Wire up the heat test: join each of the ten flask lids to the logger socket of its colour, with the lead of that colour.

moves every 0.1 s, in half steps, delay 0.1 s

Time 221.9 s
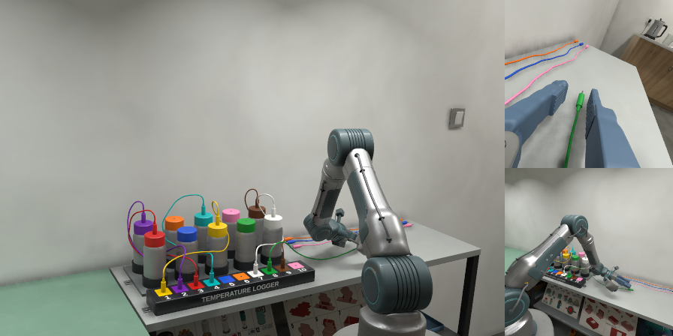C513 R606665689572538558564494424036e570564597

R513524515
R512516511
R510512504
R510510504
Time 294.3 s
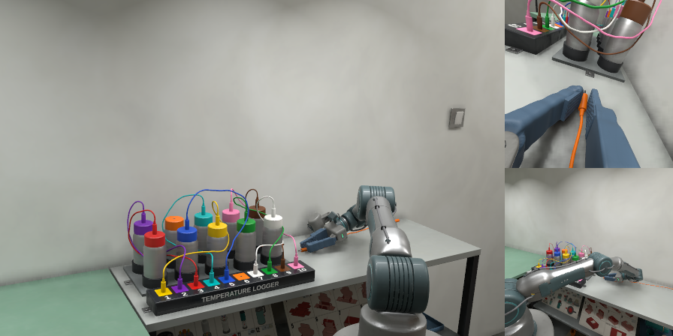C513 R551671681415537461457495590011e596610619

hold
hold
R500476497503500497500
R504446498504498496500
R515408495509496490500
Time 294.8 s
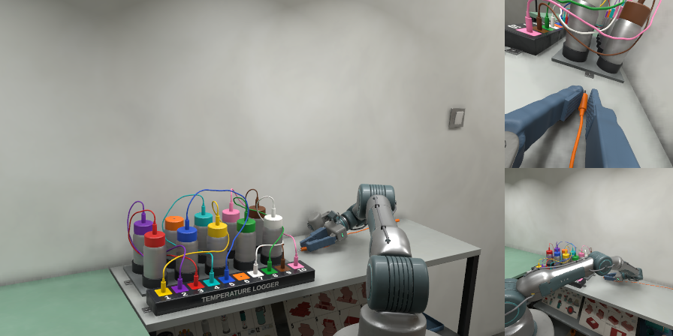C513 R550668681416538462457495590011e596608619

R524390492511492485500
R529376486513490480500
R529374480517488475500
R526372472520486472500
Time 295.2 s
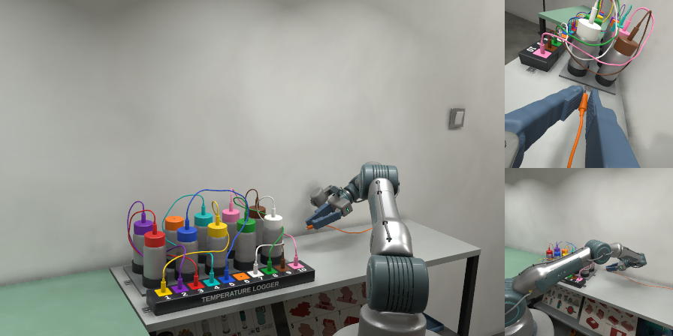C513 R555646680423551461451493587011e596592614

R521372462521482471500
R510380447523480469500
R500386432525480469500
R486398414527480468500
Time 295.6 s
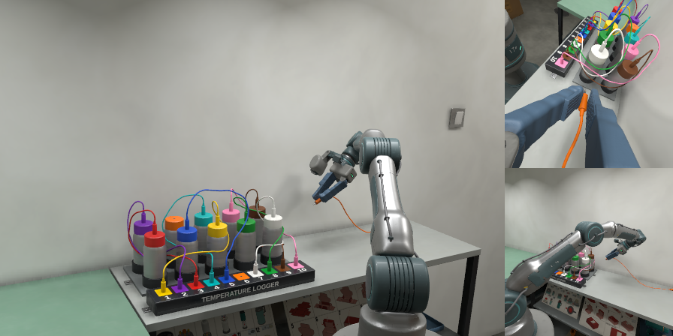C513 R559621671441571463440491579011e592570603

R474414401530478467500
R460434390530478470500
R449450386528478472500
R440468385529476475500
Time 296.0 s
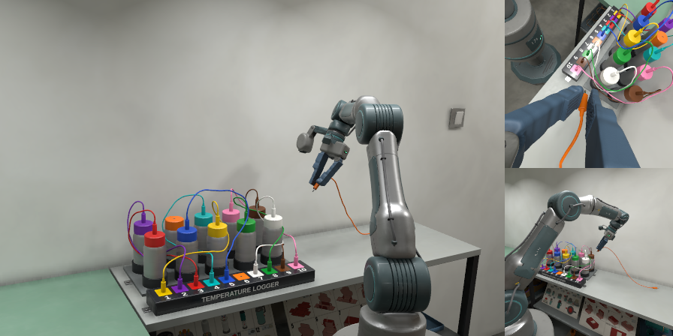C513 R552605651463589472427490567011e583545578

R433482387530476476500
R426498389530476476500
R421512393530474479500
R416530402530472482500
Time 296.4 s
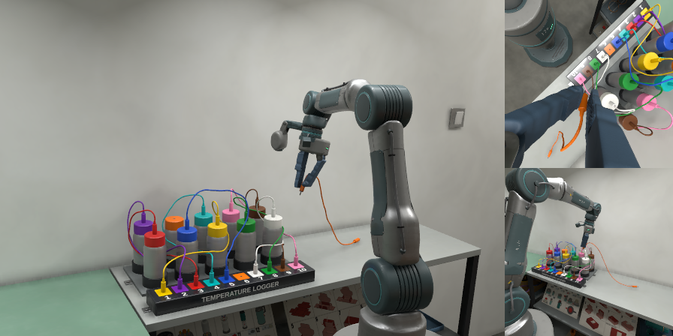C513 R538603628484598488415492551011e578531549

R414544411530472484500
R412560425532472486500
R412572436532472489500
R414584449532472491500
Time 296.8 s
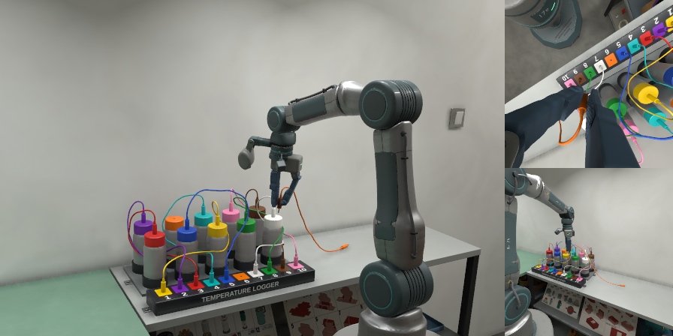C513 R520614611497600509405494531011e577527532

R417592460529472494500
R425602469527474495500
R431606478522476496500
R447602484518482498500
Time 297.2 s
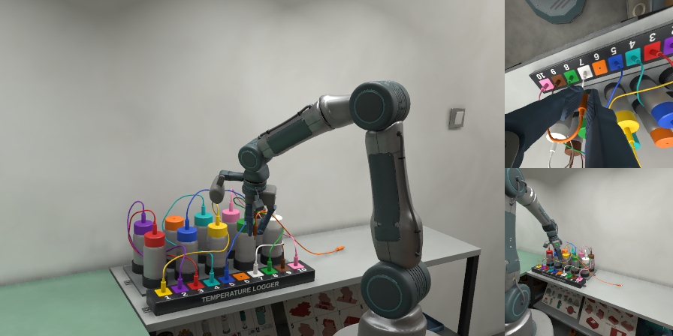C513 R503633603499596529401495511011e571528531

R463592490514486499500
R481574497509492502500
R492556500504496501500
R499530501
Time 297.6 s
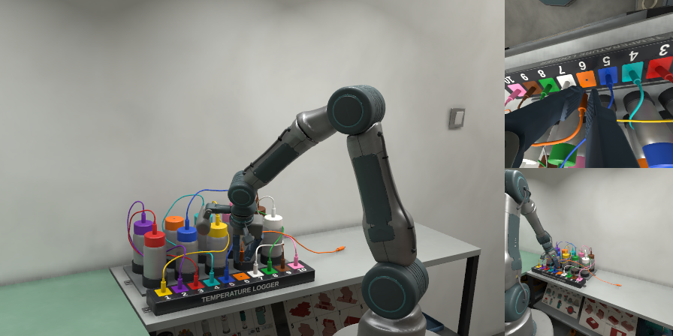C513 R495651601496593538400495501011e560531536

hold
hold
hold
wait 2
R504498501
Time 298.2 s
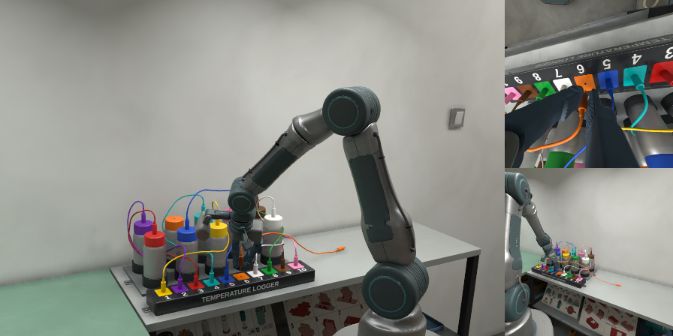C513 R495654601496593538400495501011e558532537

R504500504
hold
hold
R501496499
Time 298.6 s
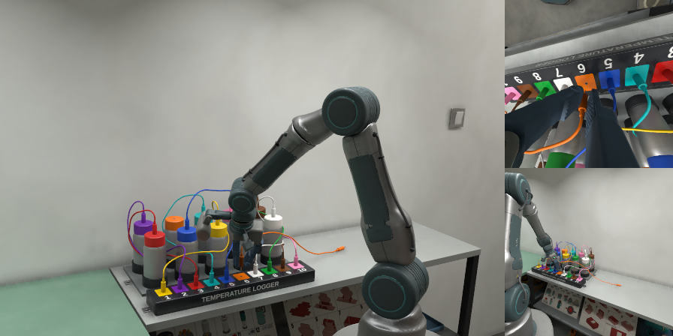C513 R495654602496593538400496501011e558532538

hold
R503502497
R503514497
R501520496
R501518496499500499500
R503512497
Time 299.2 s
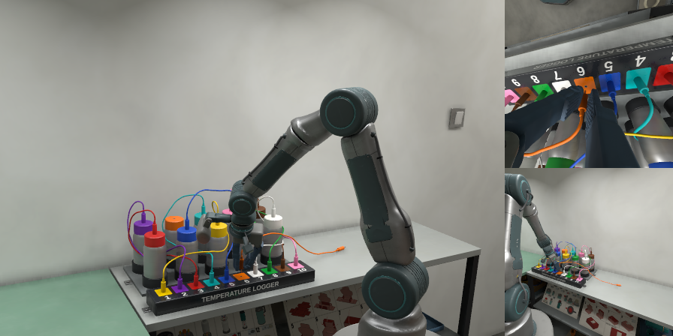C513 R495657601496593538400496501011e556533539

R503510500
R503510500
R501510499
R501508499
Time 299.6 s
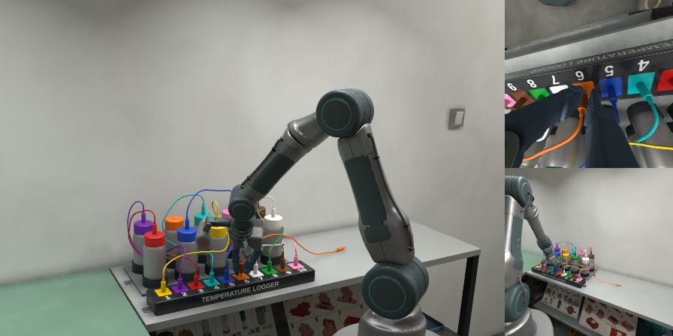C513 R496660601497593537400496501011e554533540

hold
hold
hold
hold
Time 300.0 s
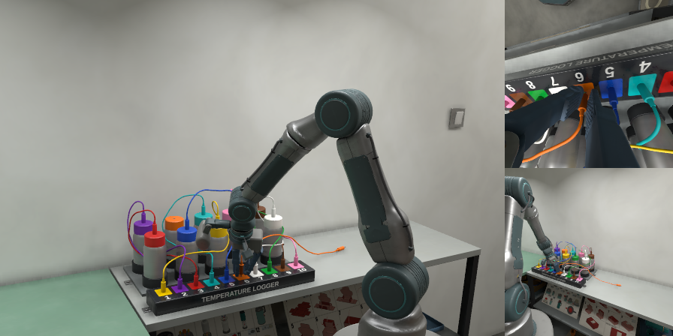C513 R496660601497593537400496501011e554534540

R501506496489500501500
R501512493479500502500
R500516494482500502500
R501518496
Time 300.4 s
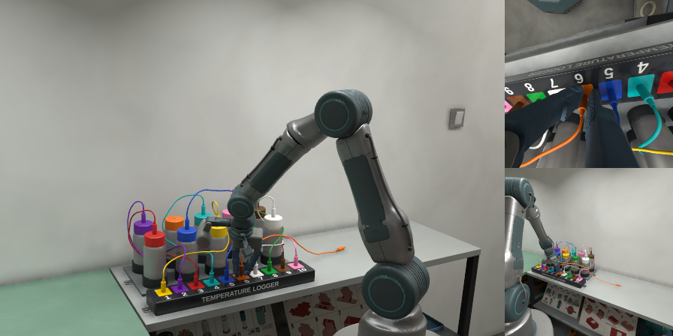C513 R495661601496595530400496502011e554534541

R501524496
R501526496
R501524496
hold
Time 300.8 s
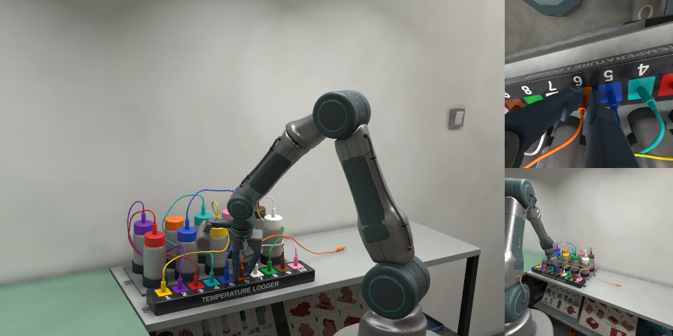C513 R495663600497596529400496502011e553535542

hold
R503516497
hold
R503508497
R503500497
R501496499
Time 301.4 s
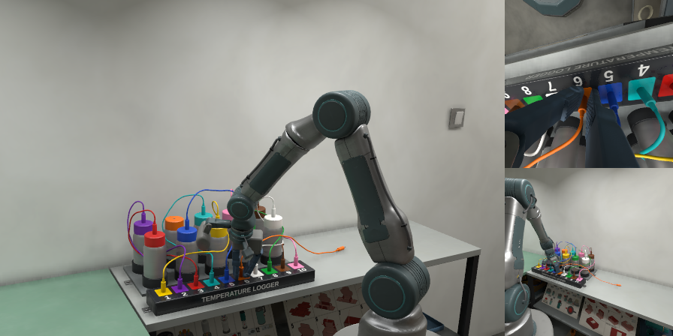C513 R495663600497596529400496502011e553535542

R501492499
hold
hold
R501492499500500500511
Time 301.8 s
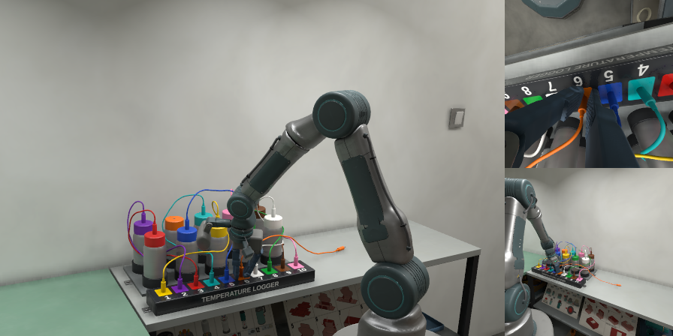C513 R495663600496596527400496502011e553535543

hold
hold
hold
hold
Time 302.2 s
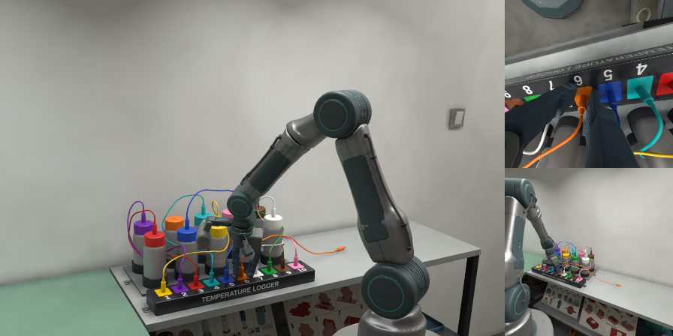C513 R495662600496596527400496502022e554534542

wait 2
R500498500
R500486492500498500500
R502464480497494500500
R510432477490488502500
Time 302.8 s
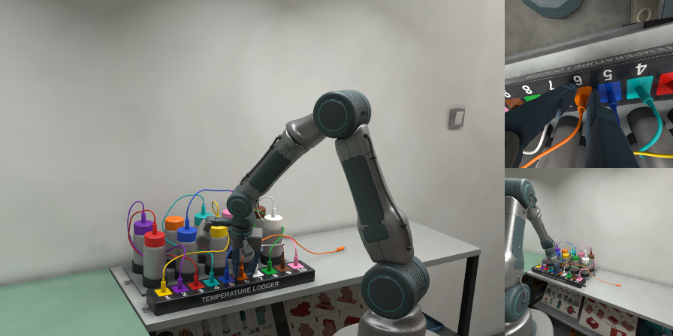C513 R495661600496596527400496501022e554534542

R519402485480478501500
R530384497473468500517
R540376509467460497500
R551380522464456495500
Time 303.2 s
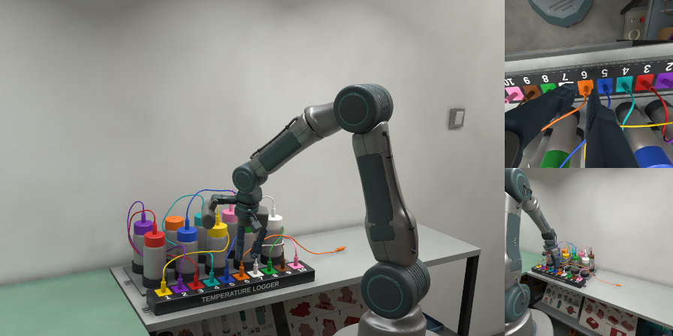C513 R499643597493599516401495487022e566530536

R557390533464452492500
R567404539465450487500
R576418545468450484500
R584430547469450483500
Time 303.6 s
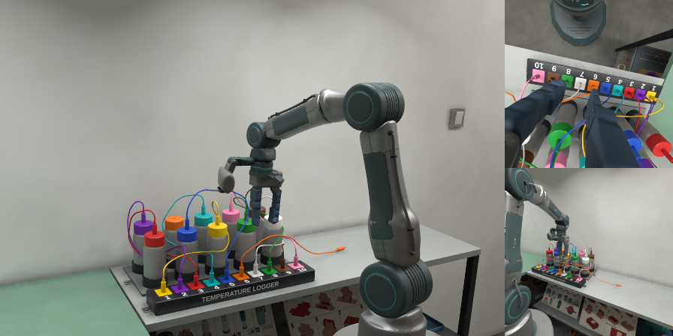C513 R510621603497599490410493456039e569530539

R592444551472450480500
R597456554476448478500
R603468556481448477500
R607480557482448475500
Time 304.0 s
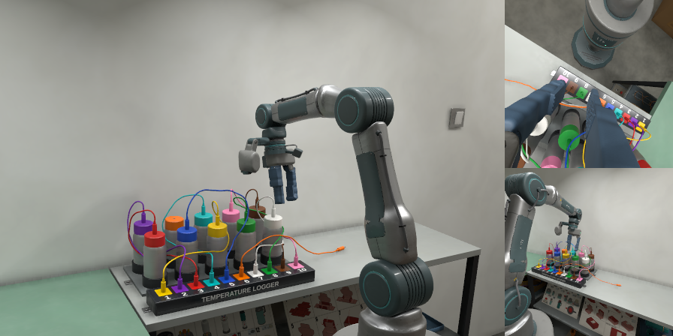C513 R528609613516595474431492428039e567533550

R608490560485448475500
R608498563487446472500
R606506564490446472500
R602514566493446472500
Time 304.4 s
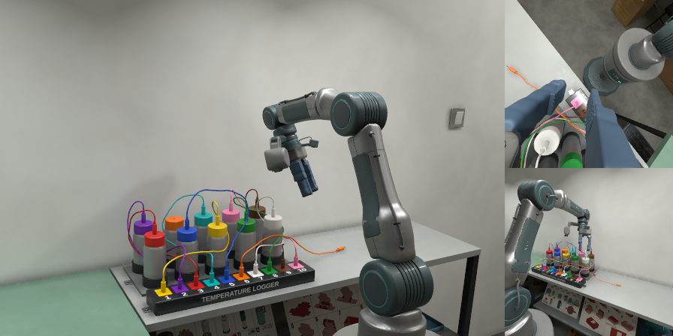C513 R549607626541588474460492409039e566536559

R596522566497446473500
R591530567500444473500
R585536567502444474500
R577544567503446473500
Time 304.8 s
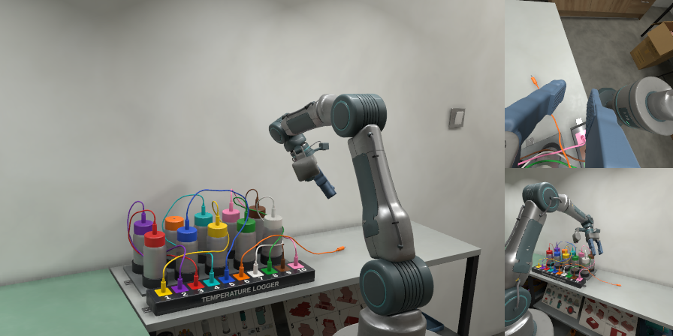C513 R569611639562578491496492400039e567537561

R565552568507446474500
R551560568510444474500
R540566569512444475500
R529574569513446477500
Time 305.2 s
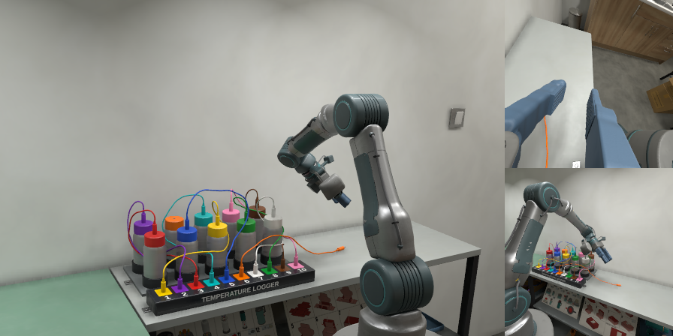C513 R583622653574565520532493405039e568538562

R519582569515446478500
R507594566516446482500
R499604567518446484500
R493606561516452488500
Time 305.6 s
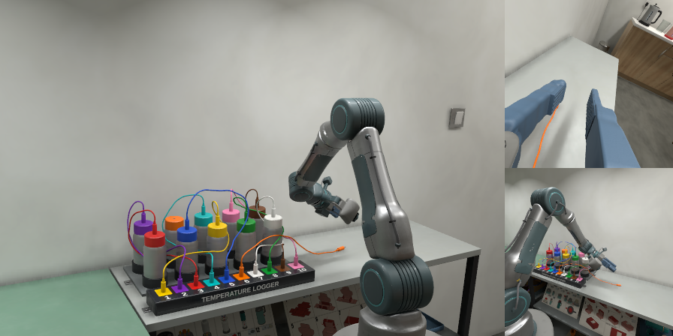C513 R588638668569550552563493423039e567541569

R490602550514460491500
R493586537510472495500
R500568524506484497500
R502542513504492498500
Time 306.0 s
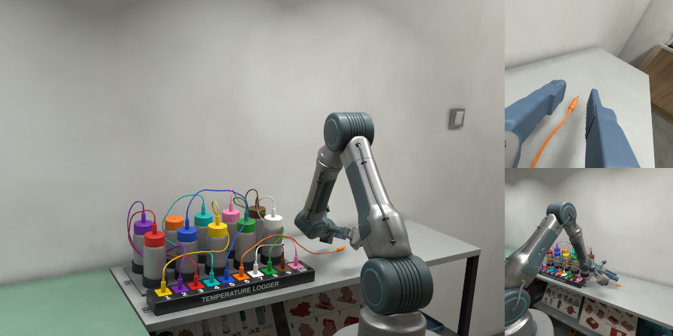C513 R587659679555539574581494442039e565552584

R502518504
hold
hold
hold
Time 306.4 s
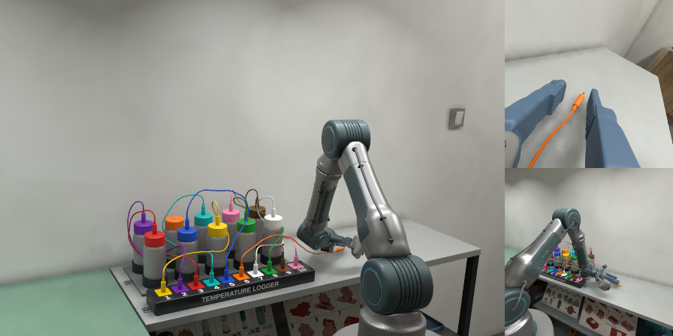C513 R587665681553537576583495445039e565557589

hold
R498496496
R500496494
R500496494
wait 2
R499508507500510500485
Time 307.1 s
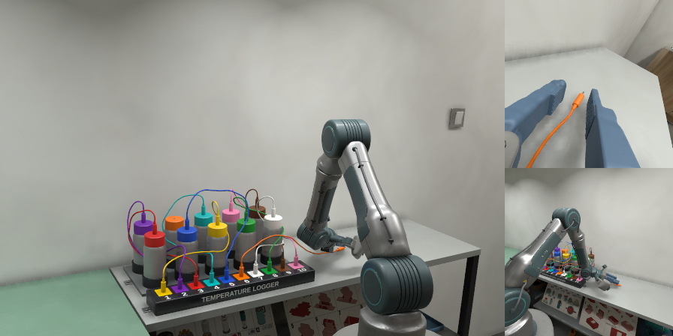C513 R587664681553537576583495445039e565556589

R499518516500520500500
R502522518500520500500
R508518512500514500500
R509514508
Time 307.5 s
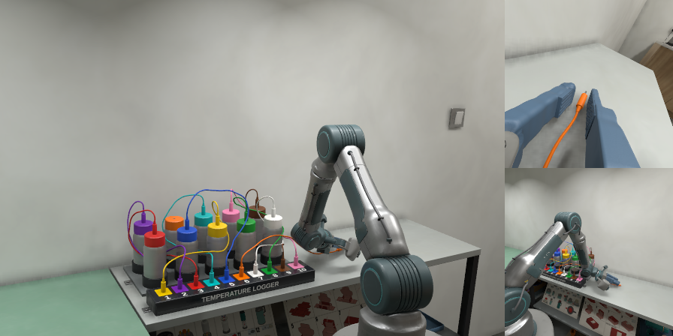C513 R587668684560538570577495437024e562561592

R509514505500502500500
R507508504
hold
R503502500500500500477
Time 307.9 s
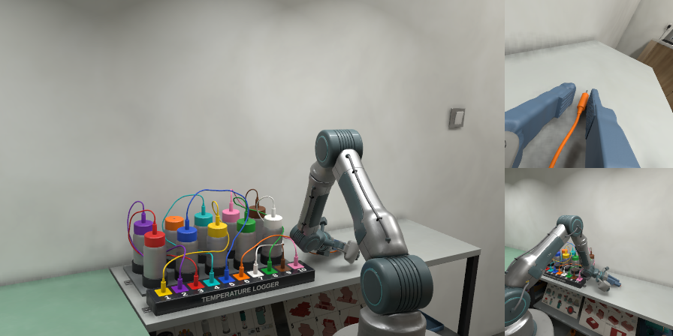C513 R588670685562538568575495434023e562564595

hold
hold
R504502498
hold
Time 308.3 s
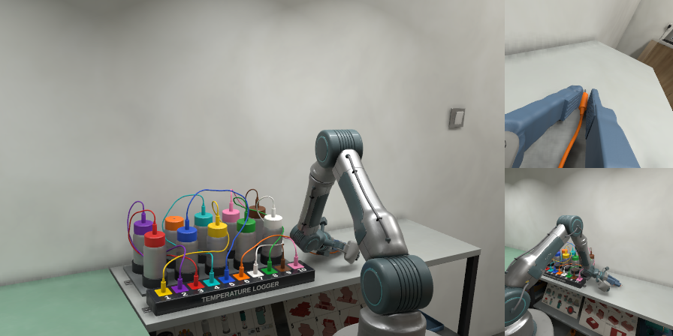C513 R588670685562537569575495434011e562564595

hold
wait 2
R501478487496504502500
R499450475493508505500
R500416459488518510500
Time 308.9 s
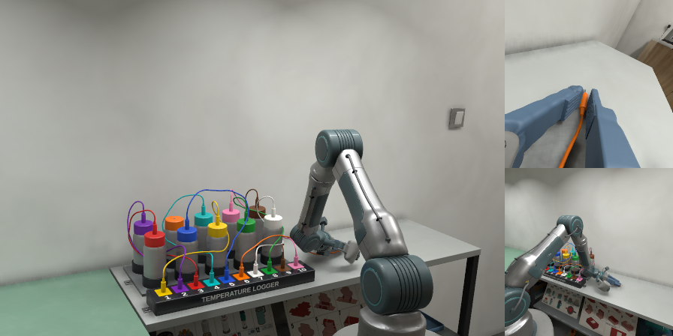C513 R588670685563538568575495434011e562563594

R506396449482528516500
R509384443476536524500
R509380440474542528500
R501382439475544531500
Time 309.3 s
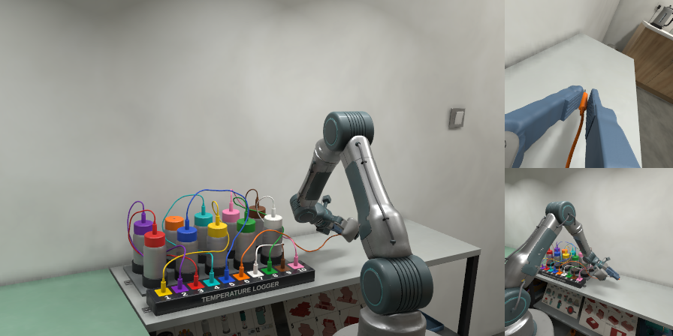C513 R590650676568552551563494422011e566548579

R494384441476544532500
R483388441479546535500
R473390443483548536500
R459392447486548536500
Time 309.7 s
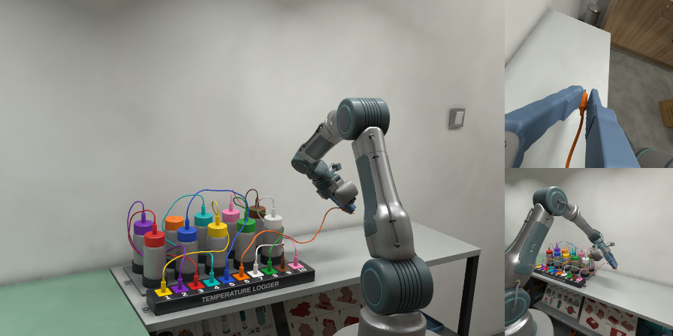C513 R589627664564574520538492408011e571540568

R447394449489546536500
R430398449493546537500
R417402451496548537500
R406408455499548534500
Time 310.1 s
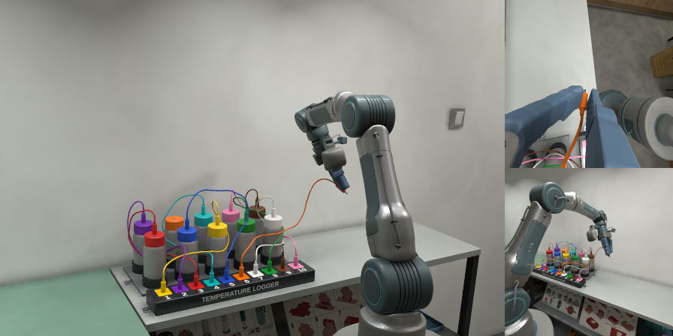C513 R578606654545589496509491401011e573538565

R398416461500546533500
R389424464503544530500
R382432466506542529500
R377440469508542527500
